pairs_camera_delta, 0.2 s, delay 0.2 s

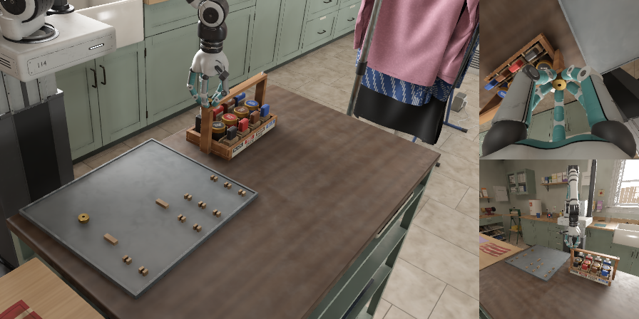R -88 -171 1324, -9 82 57, -85 -36 38, 27, tips 0 -21 147, 20 -7 147, 13 18 147, -13 17 147, -20 -6 147. Base. Camera 1683, 9 -82 -57

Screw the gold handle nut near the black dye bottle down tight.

position x=-1 y=+1 z=+1 rotation rx=-1.0 ry=+8.8 rz=+6.4 grip=-19 thumb thumb_x=+0 thumb_y=+6 thumb_z=+0 index index_x=-5 index_y=+3 index_z=-1 middle middle_x=-3 middle_y=-5 middle_z=-1 ring ring_x=+3 ring_y=-3 ring_z=-1 little little_x=+5 little_y=+2 little_z=-1 | base forward=+0 left=+0 turn_left=+0.0
